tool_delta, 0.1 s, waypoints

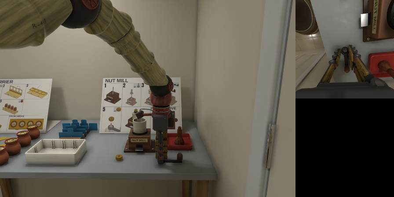R 43 421 751, -1 100 0, 13 0 99, 27. Camera 444, 0 25 97, 100 2 0

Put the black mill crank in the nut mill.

R502502477500499501490
